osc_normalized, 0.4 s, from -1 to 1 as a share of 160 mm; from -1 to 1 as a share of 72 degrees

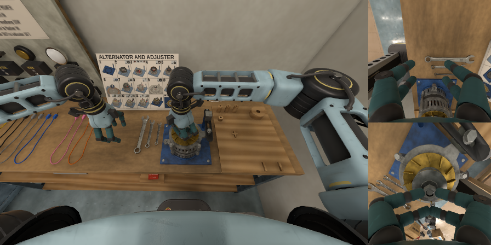R 389 12 149, -2 2 -100, -80 -61 0, 14, tips 19 -15 108, 19 16 108, -19 6 108, -19 -6 108. L 380 260 163, 0 0 -100, 100 0 0, 55, tips 19 35 132, 19 -36 131, -19 -35 131, -19 35 131. Base. Head 0 54. Camera 127 1 577, 58 0 -82, 0 -100 0

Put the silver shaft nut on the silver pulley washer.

[0.095, 0.002, -0.002, -0.001, -0.003, -0.607, 1.00, 0.000, 0.000, 0.000, 0.000, 0.000, 0.000, 0.000, 0.000, 0.000, 0.000, 0.000, 0.000, 0.000, 0.000, 0.000, 0.000, 0.000, 0.000, 0.02, 0.000, 0.000, 0.000, 0.000, 0.000, 0.000, 0.000, 0.000, 0.000, 0.000, 0.000, 0.000, 0.000, 0.000, 0.000, 0.000, 0.000]
